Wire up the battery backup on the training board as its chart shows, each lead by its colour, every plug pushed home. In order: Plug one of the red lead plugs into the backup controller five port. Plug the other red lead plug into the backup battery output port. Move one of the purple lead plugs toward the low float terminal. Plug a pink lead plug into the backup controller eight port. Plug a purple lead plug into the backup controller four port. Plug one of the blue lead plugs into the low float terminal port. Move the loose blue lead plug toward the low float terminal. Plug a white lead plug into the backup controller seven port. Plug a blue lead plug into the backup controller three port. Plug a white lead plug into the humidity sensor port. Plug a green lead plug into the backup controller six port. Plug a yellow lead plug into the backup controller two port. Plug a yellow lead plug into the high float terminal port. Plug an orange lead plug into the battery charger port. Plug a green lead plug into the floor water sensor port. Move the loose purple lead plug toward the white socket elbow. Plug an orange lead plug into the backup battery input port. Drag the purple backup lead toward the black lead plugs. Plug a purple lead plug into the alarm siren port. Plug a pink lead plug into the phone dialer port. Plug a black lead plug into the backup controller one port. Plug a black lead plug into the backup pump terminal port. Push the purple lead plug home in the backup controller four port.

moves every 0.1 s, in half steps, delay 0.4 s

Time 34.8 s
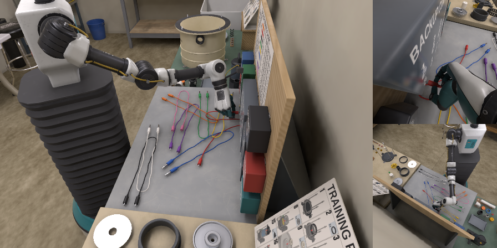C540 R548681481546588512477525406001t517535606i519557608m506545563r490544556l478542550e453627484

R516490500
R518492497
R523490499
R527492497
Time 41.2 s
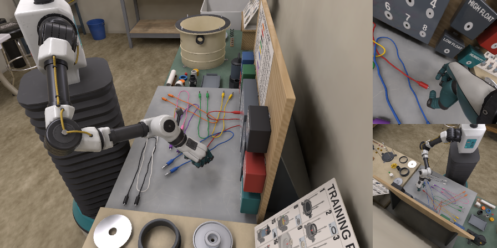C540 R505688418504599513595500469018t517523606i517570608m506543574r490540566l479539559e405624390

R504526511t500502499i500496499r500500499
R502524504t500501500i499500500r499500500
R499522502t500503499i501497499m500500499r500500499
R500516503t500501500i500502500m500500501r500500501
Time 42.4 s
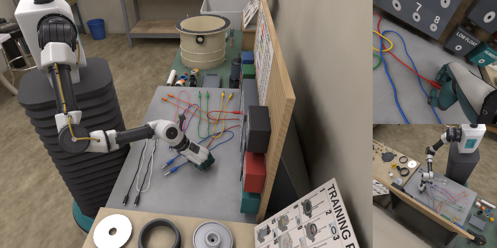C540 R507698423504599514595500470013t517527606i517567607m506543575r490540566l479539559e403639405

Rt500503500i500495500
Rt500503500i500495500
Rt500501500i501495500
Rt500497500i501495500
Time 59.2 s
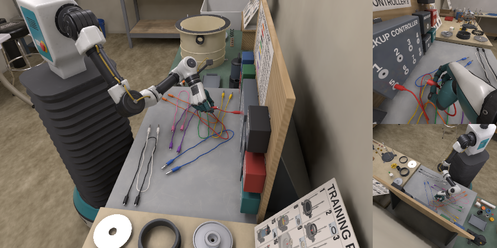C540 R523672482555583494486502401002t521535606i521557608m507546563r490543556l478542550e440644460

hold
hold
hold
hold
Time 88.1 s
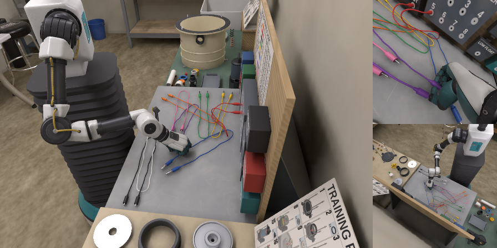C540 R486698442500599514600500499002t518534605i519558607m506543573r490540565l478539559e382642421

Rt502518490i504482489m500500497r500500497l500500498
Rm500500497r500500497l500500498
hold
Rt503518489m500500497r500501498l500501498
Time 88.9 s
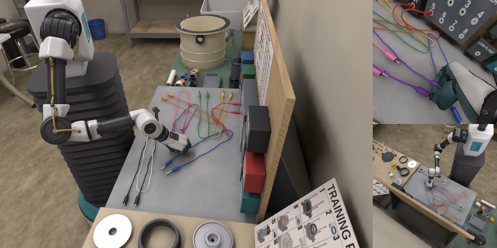C540 R486698442500599514600500499000t517536605i518558607m507544566r490540558l479540553e382642421

R539416489499468502500
R550426483499462502500m500501500r500501499
R552446477500464503500
R553460472500466503500
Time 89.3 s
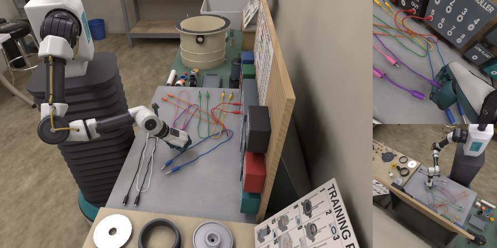C540 R487691442500599514600500503000t518536605i519558607m507544563r490541557l478541552e384638416

R552470468500470500500
R550472464500472500500
R550474456499472502500
R543478448499470502500
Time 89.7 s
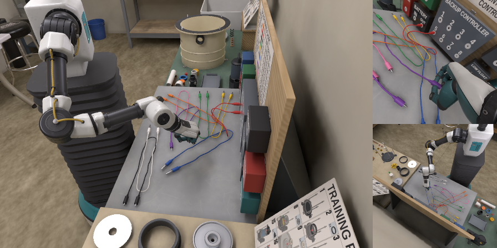C540 R497678437495599513596501528001t518536605i519558607m507545563r490542556l478542551e397624404

R532490446499472502500
R519508448500472500500
R507530453501472498500
R496552462501472498500
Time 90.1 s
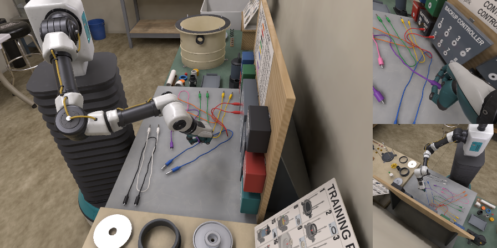C540 R507673429491599511588502547001t518536605i519558607m507545563r490542556l478542551e409623406

R490568472500472497500
R486578482500476497500
R488580489500482497500
R491564495498490499500
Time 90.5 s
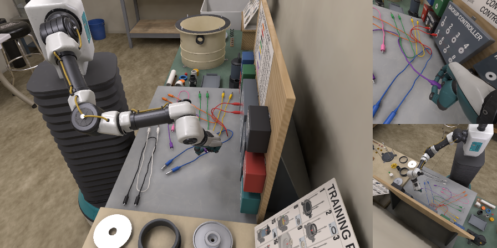C540 R511677418489599510577502564001t518536605i519558607m507545563r490542556l478542551e420624411

R494544500
R496520502498498499500
hold
hold
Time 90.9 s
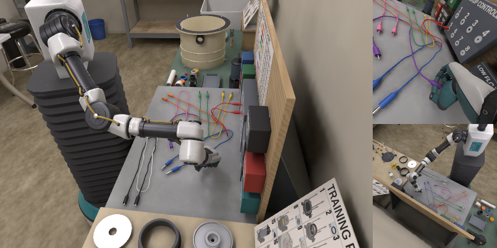C540 R509693414489599510566500575001t518536605i519558607m507545563r490542556l478542551e427628418

hold
hold
hold
R497494500
R496494499
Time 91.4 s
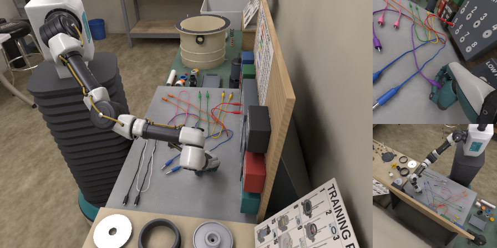C540 R508698414489599509565500576001t518536605i519558607m507545563r490542556l478542551e430629422

hold
hold
hold
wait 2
Rt501511494i502488493
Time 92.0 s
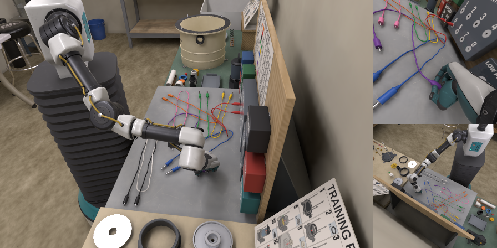C540 R508698414489599509565500576001t518536605i519558607m507545563r490542556l478542551e430629421

Rt500502499i500497499
R497494503t500498500i500501500
Rt500497500i500503500
Rt500493500i500508499m500499502r500500501l500499501
Rt497480502i498521499m500499505r500499502l500499504
Rt497480507i497523505m500498507r500499506l500499503
Rt498485506i497514506m500499507r500499504l501498503
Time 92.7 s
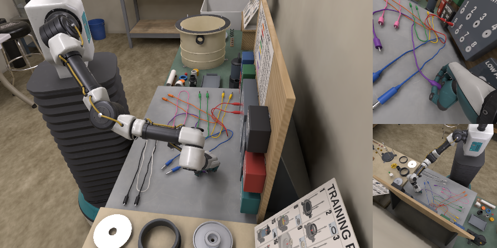C540 R508697414489599509565500576003t517534605i518559608m507545563r490542556l478542551e430629421

Rt499494503m500500506l501498503
Rt499495503r500500502l501499503
R494502500502500501500t500495502
Rt500495502r500500502l500500502
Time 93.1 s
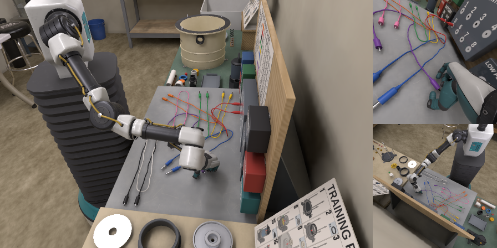C540 R508697414490599509565500576028t515518608i516578609m507544568r490541559l478540554e430629421

R494502500t499494502i500500501r500500502
R494498500t499494502m500500501r500500502l500500502
R494486500r500500502
R497462503500502500500t500495501
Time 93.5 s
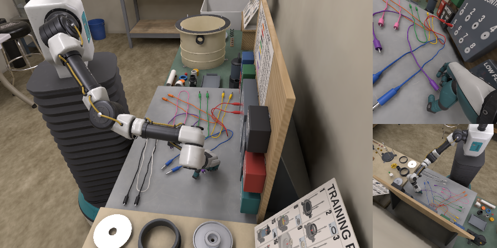C540 R509696414490599509565500576034t515514612i515582613m507544574r490541563l479539557e430628421

R504430511498506499500t500499500i500500499
R513402527497510500500t501502499
R519394546494514500500t500503499
R523408568494520500500
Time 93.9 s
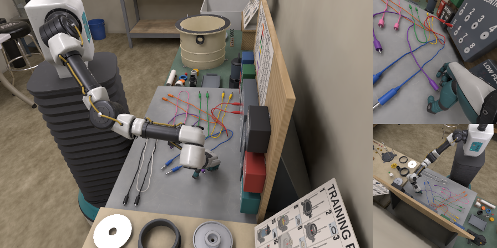C540 R508695414489599509565500576038t514509613i515582614m507544574r490541565l478539560e430628421

R519436581494524500500
R511456587496530499500t500501500
R497470585496532499500
R483478586498534499500
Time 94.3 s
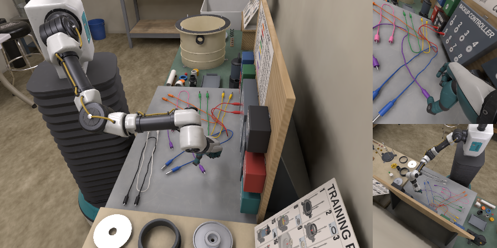C540 R511679418490599507570502571038t515510613i515582613m507544574r490541566l478539560e424626414

R469484587500536497500
R452494588501538498500
R436506591504540498500
R425524588507540498500
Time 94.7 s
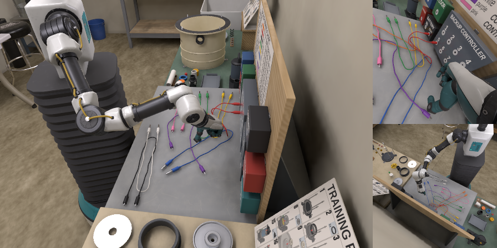C540 R513669435491599505583504556036t515511613i515582613m507544574r490541566l478539560e419630416

R420546582507538498500
R431566567507528498500
R451572547506518500500
R474564530
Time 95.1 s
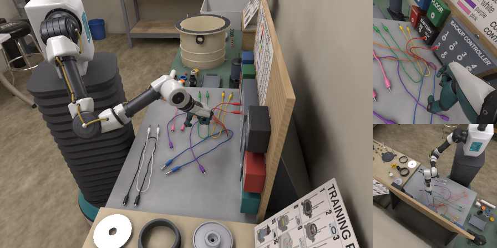C540 R505668452495600508595502533036t515512613i515582613m507544574r490541566l478539560e409641423

R488546516
R498522506
hold
hold
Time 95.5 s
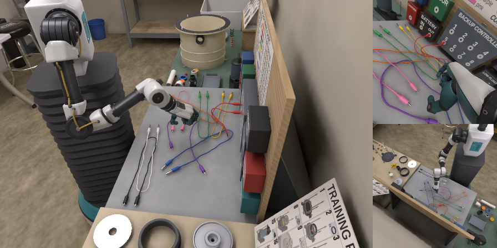C540 R491679466498599514599500512036t515512613i515582613m507544574r490541566l478539560e392654442

R500496503
hold
hold
R503498503
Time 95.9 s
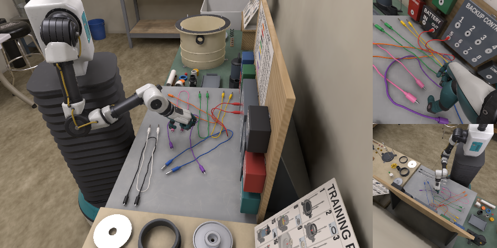C540 R489686468498599514599500511036t515512613i515582613m507544574r490541566l478539560e389656447

hold
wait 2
R498502511500502500500t502508494i502490494
R498506520t502512494i502488495
R497510524i502490496
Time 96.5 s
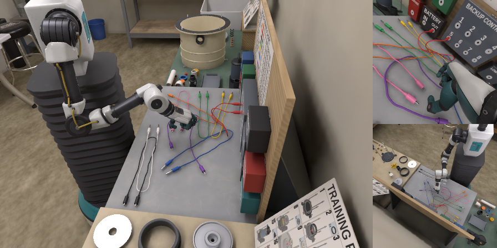C540 R490686468498599514599500511036t515512613i515582613m507544574r490541566l478539560e390656447

R499512523t501504498i501494499
R497518521497502500500
R497520521
R497522521t500501500
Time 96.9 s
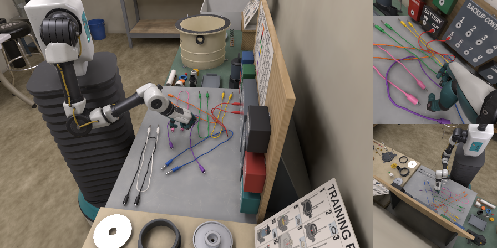C540 R490687470498599515599500511025t516519608i516574609m507544574r490541566l478539560e389657450

R500524521
R502522515t500503500
R505518507t500501499i500497499m500500499
R509512502t500504499i500494498m500500497r500500498l501501498
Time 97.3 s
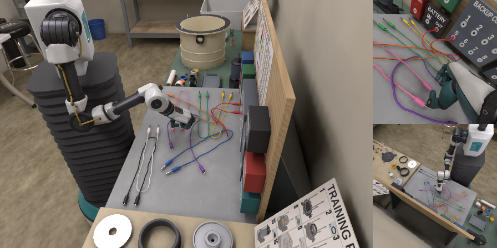C540 R489690474498599514600500510018t517523606i517568608m507544574r490541566l478539560e388658458

R510510501t500501500i500499500m499500500r500499500l501500500
R509510502i499502501m500500501r500500501
R507510504m500500502r500500501l500500501
R505506504i500502500
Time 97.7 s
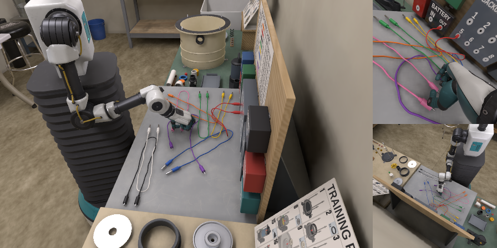C540 R490695477498599513600500510015t517525606i517567607m507544574r490541566l478539560e388659463

R502504501i500501500
R499504502
hold
Rt500500501
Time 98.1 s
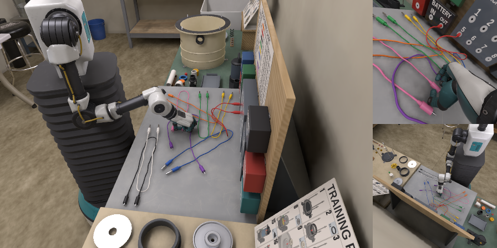C540 R491698477498599513600500510014t517526606i517567608m506544574r490540566l479539560e389659463

hold
hold
Ri499501501
hold
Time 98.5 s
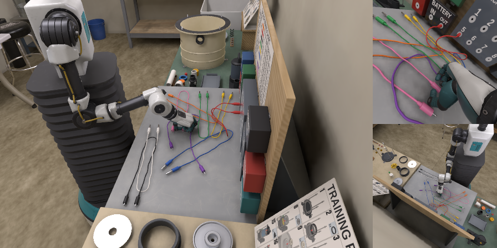C540 R492698477499599513600500510014t517526606i517567607m506544574r490540566l479539560e389659463

Rt501502501i500499501
Rt501505500i501496500
Ri501495500
Rt500504500i500495500
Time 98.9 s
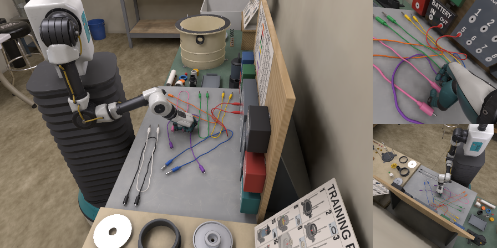C540 R492698477499599513600500510014t517527606i517567607m506544574r490540566l479539560e389659463

Ri500495500
Ri500495500
Rt500497500i501495500
Ri501495500
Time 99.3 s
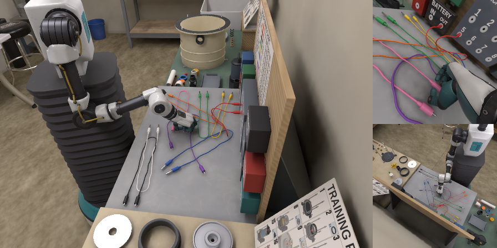C540 R492698477499599513600500510008t518530606i518564608m506544574r490540566l479539560e389659463

Ri501495500
Ri501495500
Ri500495500
Ri500495500
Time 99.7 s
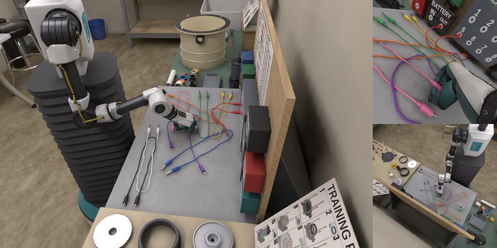C540 R492698477499599513600499510006t518531606i518561608m506544574r490540566l479539560e390659463

Rt500501500i500499499
Rt501510497i502492495m500500498r500500498l500500498
Rt501518492i503485490m500500497r500500497
Rt502521489i504481487m500500497r500500497l501500497
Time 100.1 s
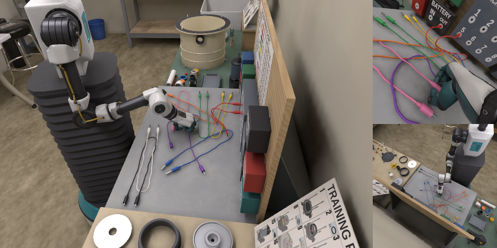C540 R492698477499599513600499510006t518528606i519557608m506544574r490540566l479539560e390659463

Rm500500497r500500497
Rt503519490i504480487m500500497r500500497l501501497
Rm500500497r500500497
Rm500500497r500500497l500500498
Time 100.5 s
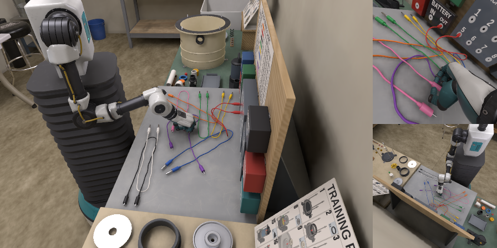C540 R492698477499599513600500510002t518532606i520555607m506544573r490540564l479539558e389659463

Rt503519488m500500497r500501497l500500498
hold
R500482500i505479486m500500497r500501498l500501498
R504452498499496502500
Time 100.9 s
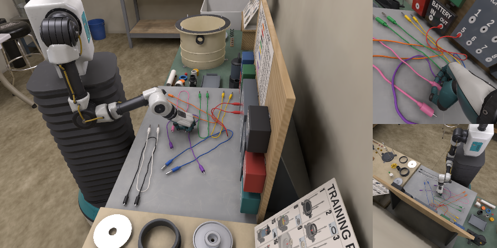C540 R492698477499599514600499510001t517534606i519556608m507544569r490540561l479540555e389659464

R518416492499482502500
R531392480500468503500i505478485m500501498r499501499l500501499
R544392465499460504500
R552408453498456506500
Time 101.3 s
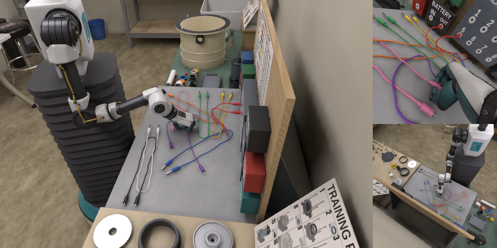C540 R492697477499599513600500510001t517534606i518556608m507544566r490541558l479540553e389659463

R564426436498456506500
R573442420496456505500
R576464404497460503500
R573486396500466500500
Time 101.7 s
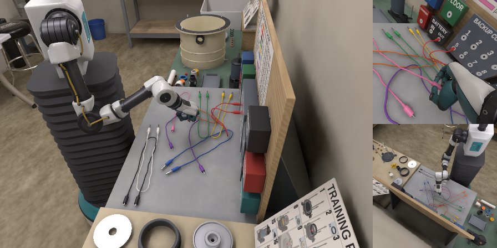C540 R497679473495599512596501528001t517535605i518556609m507545563r490542557l478541551e402656450

R560516398501474498500
R544544408503478497500
R526568425504480495500
R513580440504480495500
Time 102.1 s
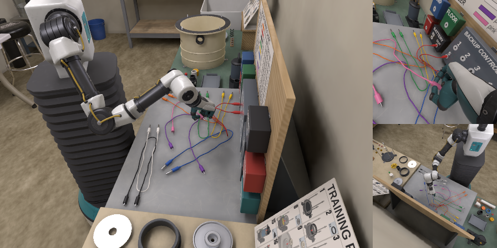C540 R511668457489599507583506555001t517535605i518557609m507545563r490542556l478542551e422642432

R502586462504482495500
R498584475503484497500
R495572488
R495554496498496499500
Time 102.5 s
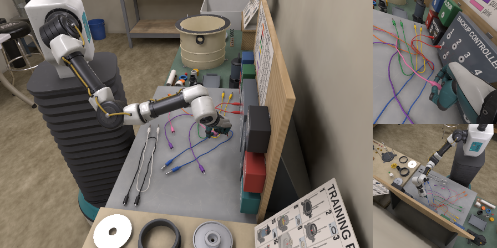C540 R522676438488599507572503569000t517535605i518557610m507545563r490542556l478542551e433633429

R496534499t503517490i505477483r500501499
hold
hold
R496498502500500500500t503516491i505479485
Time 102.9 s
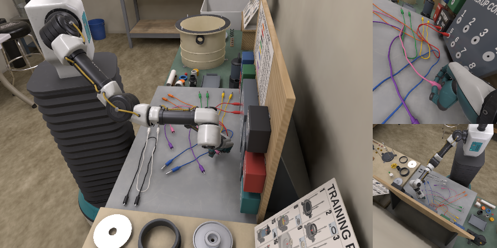C540 R523693432489599509565500576000t517535605i518557610m507545563r490542556l478542551e441629434

Rt501508496i502489494
Rt500499500i500500501
Rt500497500i500502500
R496498502t500495501i499504500
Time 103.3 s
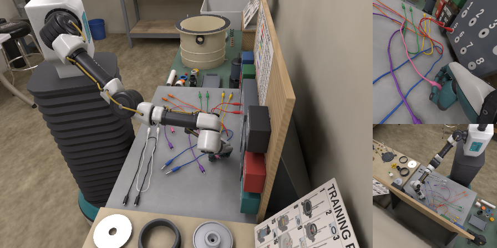C540 R523698431489599509564500577000t517535605i519556609m507545563r490543556l478542551e444628436

Rt499488499i498515498m500499504r500499502l500499501
Rt498479504i496529501m500498507r500498506l500499503
Rt498482508i496531503m500498507r500499505l500499503
Rt498489506i496525503m500500506r500499503l501499505
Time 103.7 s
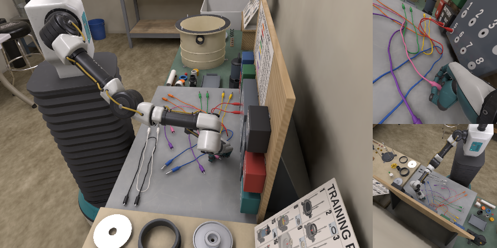C540 R522698431489599509564500577004t517532606i519558609m507545563r490543556l478542551e444628436

Rt497492504i498512502m500501505r500500502l501499504
Rt496492502i499503501r500500502l500500503
Rt496491503i500498502r500500502l500500502
R493504499t498491503i501495502r500500502
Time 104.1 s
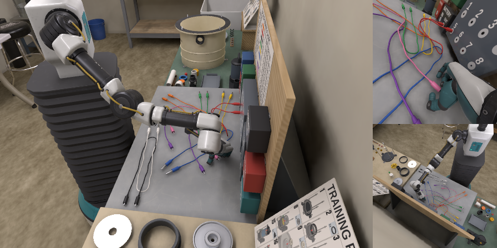C540 R523697431490599509564500577031t516517609i515583610m507543569r490541561l478540554e444628436

R491504498t499491502i501493501r500500502
R491502498t500491502i501492501r500500502l501500501
R486490498502502501500t500491501i501493500
R483474501502506501500i500495500r500499501l500499501
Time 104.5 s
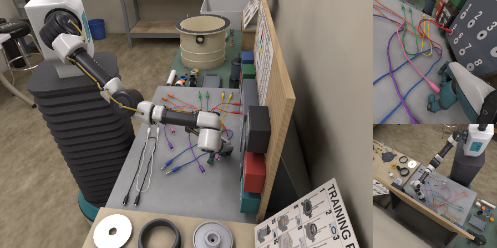C540 R523696432490599509564500577039t514514611i513594612m507544574r490541563l478540558e444628436

R482456503502514501500t501497500
R483442504502526501500t501505500i500499500
R485442505502534501500t501506499
R492444506503540503500t500505499
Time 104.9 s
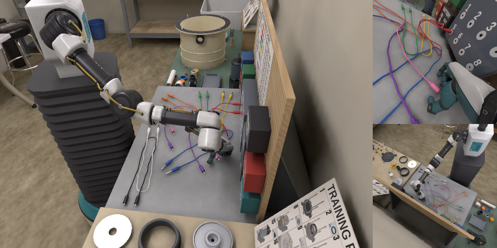C540 R523696431489599508565501576042t514508613i515585614m507544574r490541565l479540559e443629435

R498450506503544503500
R502456504506548502500t500501500
R503462503506550502500
R506466502504550501500
